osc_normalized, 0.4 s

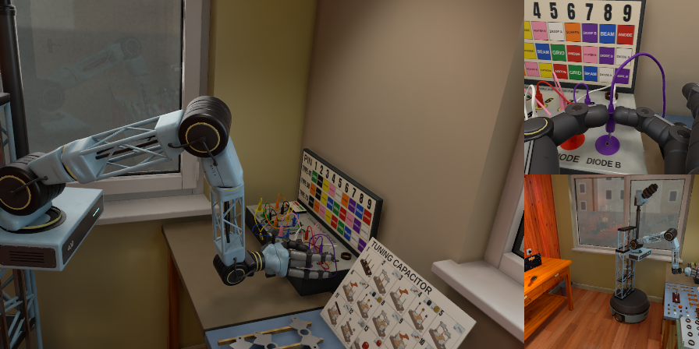R 838 169 897, 89 46 0, 46 -89 0, 4, tips 0 -15 157, 30 98 174, 0 12 160, -30 99 174. Base. Camera 609 -1118 1631, 4 93 -35, 100 -2 8

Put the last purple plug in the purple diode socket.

[0.000, 0.002, -0.011, 0.000, 0.000, 0.000, 1.00, 0.000, 0.000, 0.000, 0.000, 0.000, 0.000, 0.000, 0.000, 0.000, 0.000, 0.000, 0.000, 0.000, 0.000, 0.000]
